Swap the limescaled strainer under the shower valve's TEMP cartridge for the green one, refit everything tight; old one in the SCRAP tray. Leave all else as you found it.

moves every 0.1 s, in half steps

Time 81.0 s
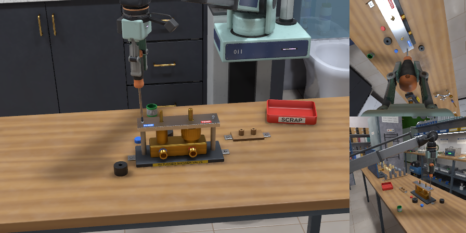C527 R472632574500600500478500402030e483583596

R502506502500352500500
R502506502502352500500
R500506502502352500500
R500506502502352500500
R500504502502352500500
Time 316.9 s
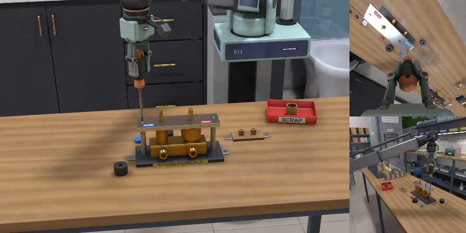C527 R473633574500600500431500428030e483583595

R500508500500576500500
R500508500500560500500
R500508500500538500500
R500508500500522498500
hold
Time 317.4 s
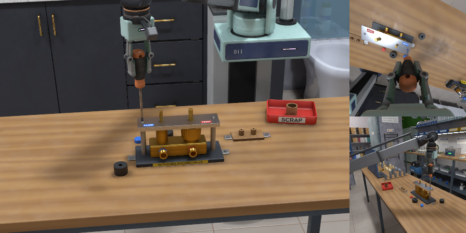C527 R473633574499600500410499456030e483583596

hold
hold
R502482498500496498500
R508458497498482498500
R528436496495454497500
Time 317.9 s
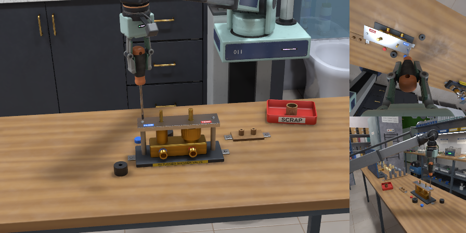C527 R473628574501600499413500451030e483581596

R552436496495428497500
R583456489495408495500
R609472485495396495500
R625488484495390493500
R631498483497390492500
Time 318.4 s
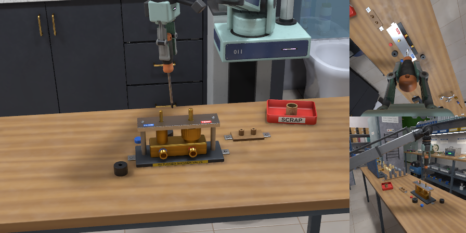C527 R491621572505600498459500409030e497573595

R631506483497388492500
R631512483495384493500
R627520484493380495500
R621524485493376497500
R613532486494376501500
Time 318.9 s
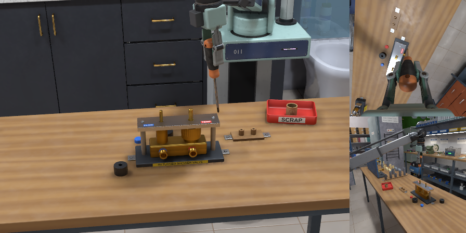C527 R522624568509600501553496415030e520576590

R605538486496376503500
R599548488501378506500
R595558487505380507500
R590576490509382507500
R582592491515384508500
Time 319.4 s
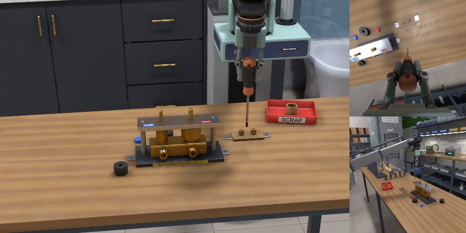C527 R543637565500600509600501491030e544586584

R564608492521386507500
R546612495523392506500
R526598498523412504500
R512578500517438503500
R504554501510464500500
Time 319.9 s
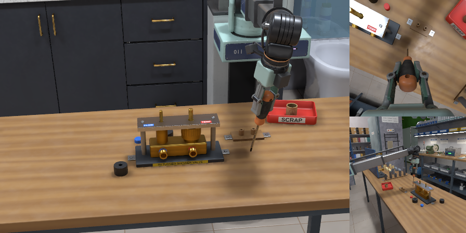C527 R551659565486597520583501555030e560607578

R502538498
R510526486
R520520471500500500507
R532526457498500498500
R536534448495502497500
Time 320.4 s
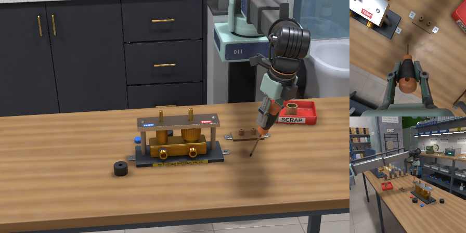C527 R554664560485597521581500559031e564613573

R540542447491502491500
R540548443484502488500
R540556445482500487500
R539564449479500485500
R533572454479500485500
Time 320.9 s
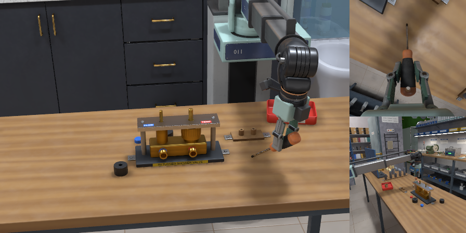C527 R563676548494599510581500558031e567621567

R528576461480500487500
R521574468484500488500
R519572477489500492500
R512564484
R509554491
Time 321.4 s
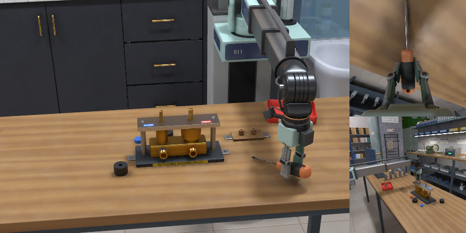C527 R568692542500600500581500558031e568635567

R505536495
hold
hold
hold
R500500500500500500523
hold
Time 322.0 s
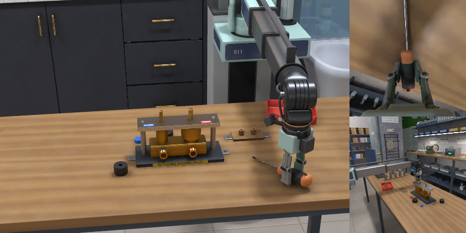C527 R568695541500600500581500558031e569639566

hold
hold
hold
hold
hold
R500472500
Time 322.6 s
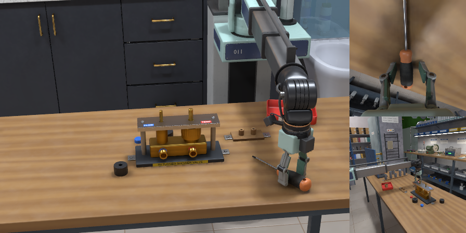C527 R568695541500600500581500558054e569639566

R496446501
R486424502500504500500
R468422505500508500500
R434436508500514500500
R403450513500518500497
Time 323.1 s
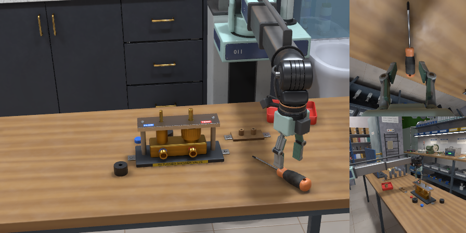C527 R565683542500600500583500556054e564627567

R377470517500520500500
R367484517500520500500
R365492517500518500500
R363496517500518500500
R363500519500518500500
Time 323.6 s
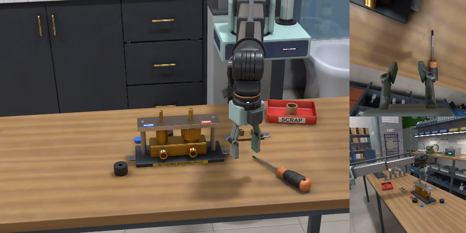C527 R535677546501600500591500542051e539623570

R363500519500518502500
R363500519500516502500
R363500517500516502500
R363500517500516500500
R363500519500518500500
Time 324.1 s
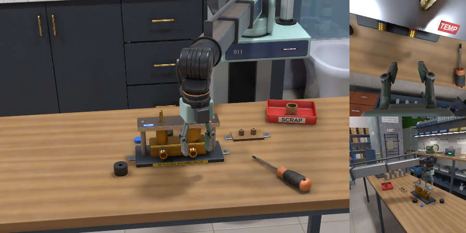C527 R505677550500600500595500530051e512623574

R365500519500518500500
R365500519500518500500
R363502517500518502500
R365504517500518502500
R373512518500518502500
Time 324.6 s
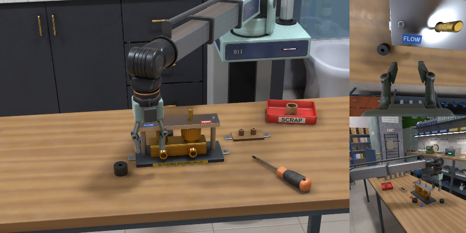C527 R478677553500600500598500518051e485623577

R389522515500518500500
R419534511500514500500
R448540506500510500500
R476532504
hold
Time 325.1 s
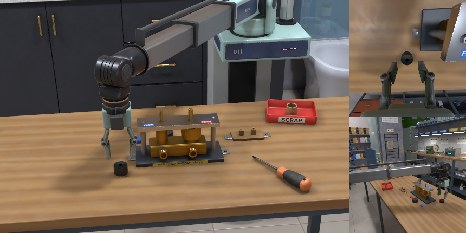C527 R458684556500600500600500507051e469629578

hold
hold
hold
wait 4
R500520500
R500540500
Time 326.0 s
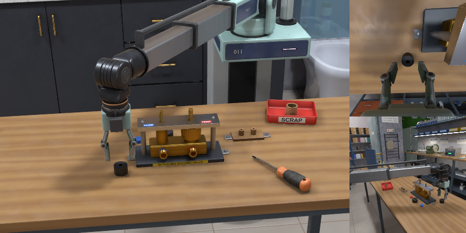C527 R458686556500600500600500507051e469630578

R500552500
R500550500
R500534500
hold
hold
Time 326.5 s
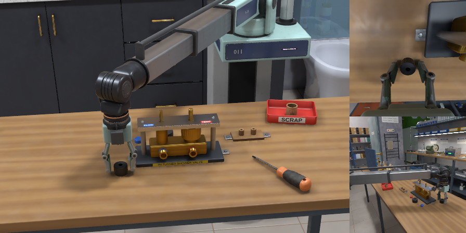C527 R458694556500600500600500507051e469638578

hold
R500500500500500500480
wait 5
R500500500500500500495
hold
hold
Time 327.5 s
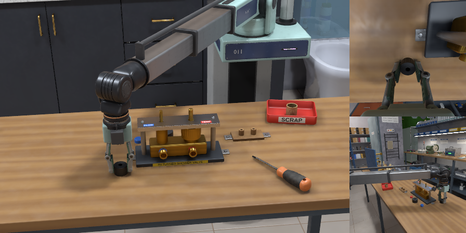C527 R458694556500600500600500507035e469638578

R500474500
R502446502
R507410505
R511390508
R523380515
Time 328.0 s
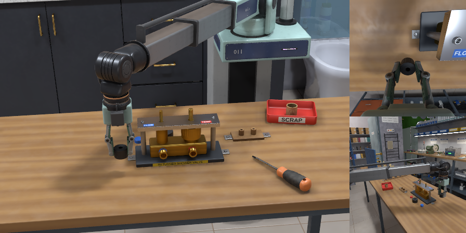C527 R458681557500600500600500507035e470627579

R534380523
R550390535
R564404547
R580424556
R589444563
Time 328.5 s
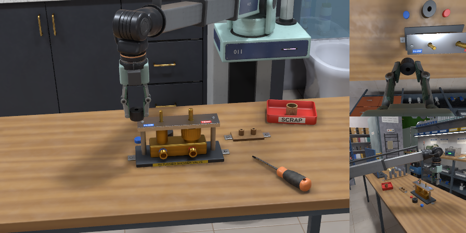C527 R472657566500600500600500507035e481606587

R587468561
R575486555
R555504538
R530516522
R513516508
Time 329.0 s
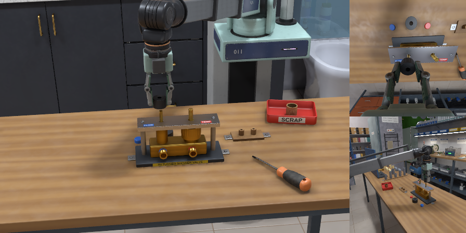C527 R485655575500600500600500507035e494603598

R504510501
hold
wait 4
R500502502
R500506502
R500514502
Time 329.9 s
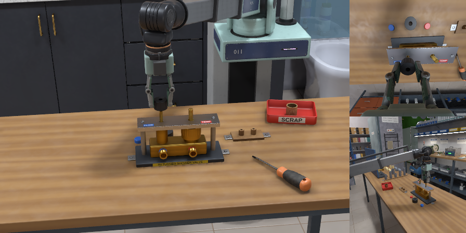C527 R485657576500600500600500507035e495605598

R500524500
R500536500
R500544500
R500542500
R500534500
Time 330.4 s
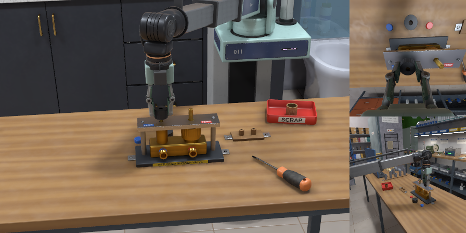C527 R485664576500600500600500507035e495611598

hold
hold
hold
R500502502500500500517
hold
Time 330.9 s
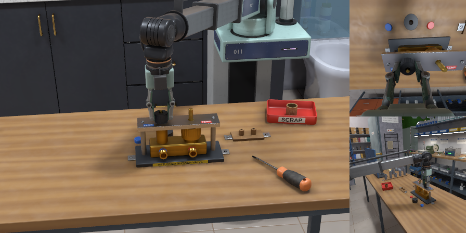C527 R485666576500600500600500507035e495613598

hold
R500500500
hold
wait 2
R500476500
R498454500
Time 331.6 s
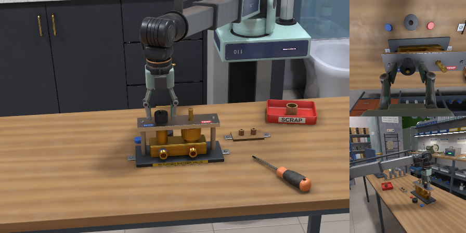C527 R485666576500600500600500507052e495613598

R493444509
R483454521500500500488
R466476540
R450496558
R440522570
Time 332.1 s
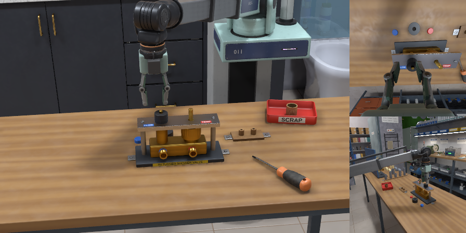C527 R480657582500600500600500507040e491606604

R439544574
R447560563
R459566549
R473572533
R481574523
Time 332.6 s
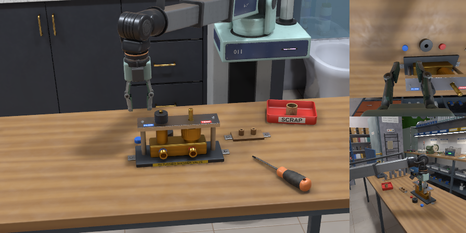C527 R470668594500600500600500507040e482617616

R486578516
R490578512
R493570507
R496558503
R500536500
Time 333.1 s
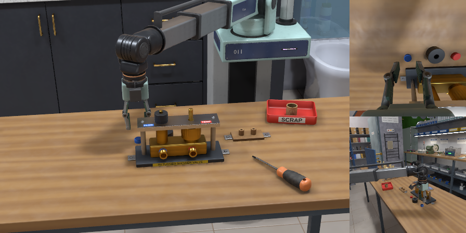C527 R467685597500600500600500507040e480631618

hold
hold
hold
R500500500
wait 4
R500516500
R500532500
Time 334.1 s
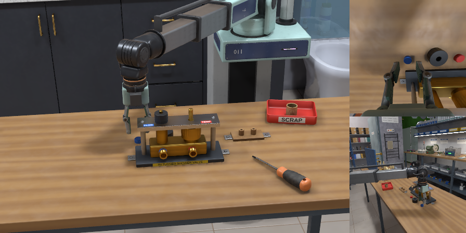C527 R467688597500600500600500507040e480633618

R500544500
R500542500
R500528502
hold
hold
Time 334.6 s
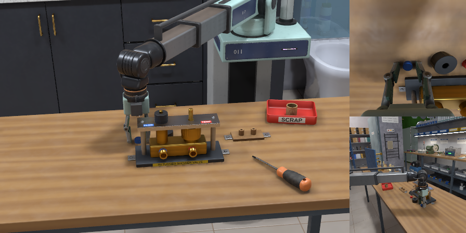C527 R467695597500600500600500507040e480639619

R500500500500500500475
hold
hold
hold
hold
hold
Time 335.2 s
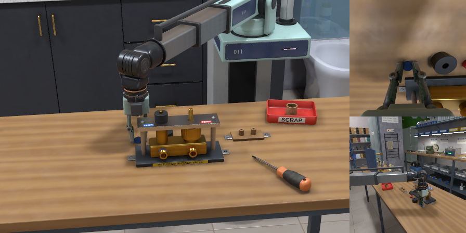C527 R467695597500600500600500507023e480639619

R500476498500500500490
R500450498
R503418495
R507398493
R514388486
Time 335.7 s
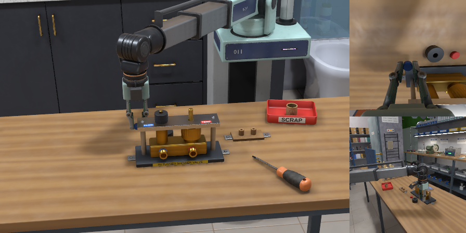C527 R468681596500600500600500507023e480629618

R521386477
R529392465
R539402451
R551420437
R562438428
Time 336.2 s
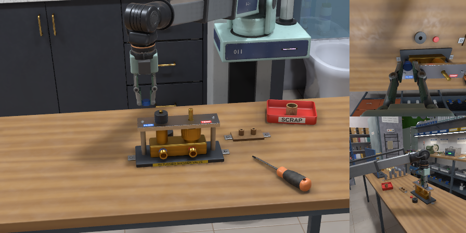C527 R476659586500600500600500507023e486609610

R560462430
R553480439
R536502458
R520514475
hold
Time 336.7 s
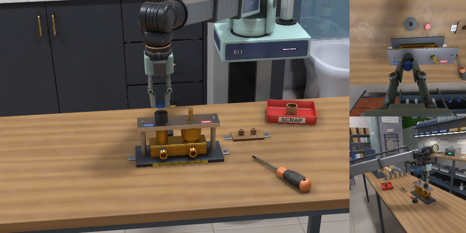C527 R485657576500600500600500507023e495605598

R502508498
hold
hold
R500500500
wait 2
R500502500
R500506500
R500510500
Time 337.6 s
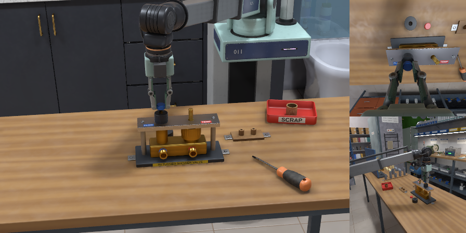C527 R485658576500600500600500507023e495606598

R500514500
R500516500
R500516500
R500516498
R500518500
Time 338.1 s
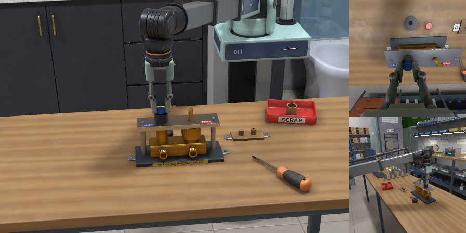C527 R485661576500600500600500507023e495609598

R500522500
R500526500
hold
hold
R500512500
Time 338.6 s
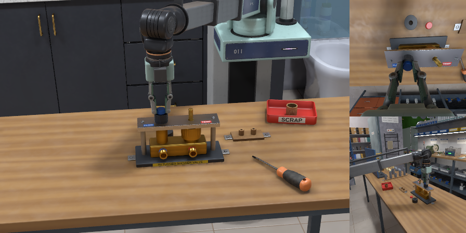C527 R485661576500600499600500507023e495609598

R500502500
R500498500
R500496500
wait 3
R500500500
hold
hold
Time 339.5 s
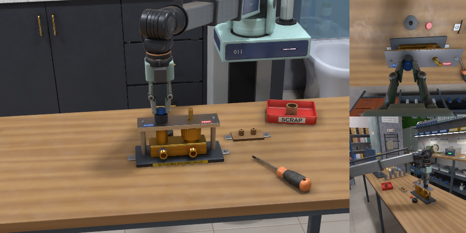C527 R485661576500600500600500507023e495609598

hold
R500500500500500500517
hold
hold
hold
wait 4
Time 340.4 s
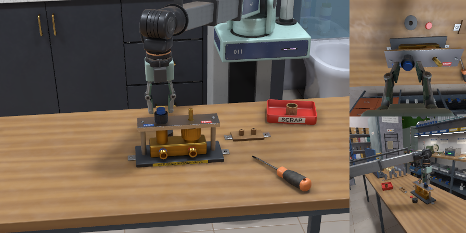C527 R485661576500600500600500507040e495609598

R500474502
R501454508
R504450524
R505470544500500500522
R506502574
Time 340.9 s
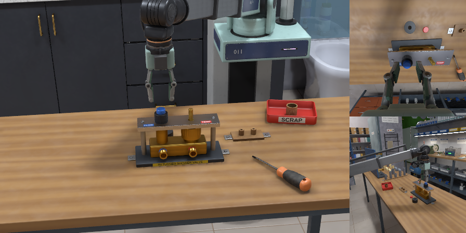C527 R486654579500600500600500507040e496603602

R507528596
R507552594
R506568578
R504578554
R502582538
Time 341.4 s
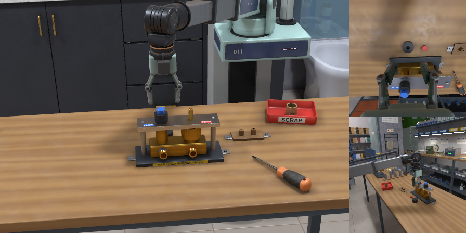C527 R487665597500600500600500507062e498613619

R502584526
R501584516
R500576510
R499564506
R500542502
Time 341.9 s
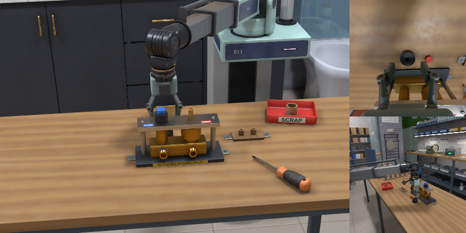C527 R487683601500600500600500507062e498628623

hold
hold
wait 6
R500520500
R500540502
R500552502
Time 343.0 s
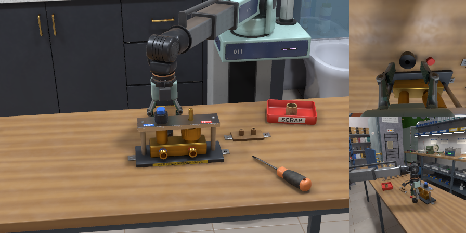C527 R487686601500600500600500507062e498633623

R500548500
R500532500
hold
R500504500
hold
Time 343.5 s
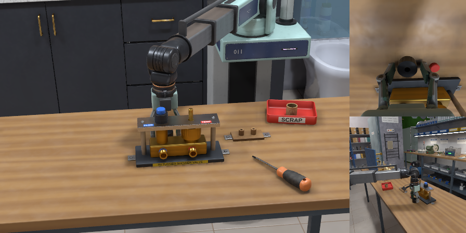C527 R487694601500600500600500507062e498639623

R500500500500500500479
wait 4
R500500500500500500495
hold
hold
R500476500
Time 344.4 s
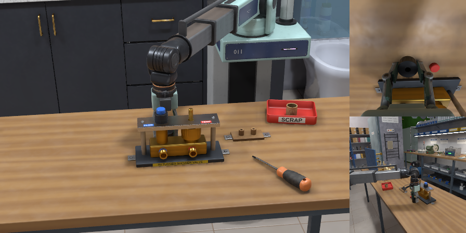C527 R487694601500600500600500507045e498639623

R500448498
R503414495
R507396491
R515384481
R522384472
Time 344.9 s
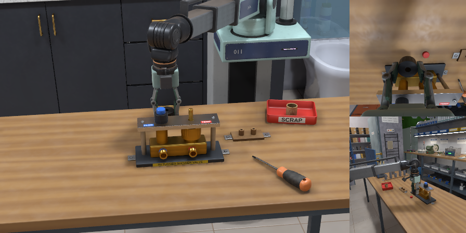C527 R488677599500600500600500507045e499623622

R532390457
R542402445
R554420429
R560442420
R559464422
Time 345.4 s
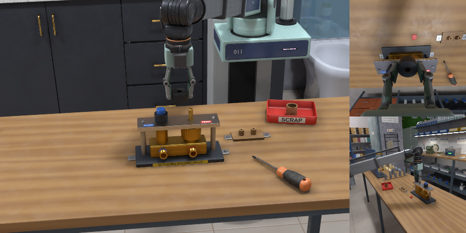C527 R499656585500600500600500507045e507605609

R550484431
R535502454
R522514472
R508514489
hold
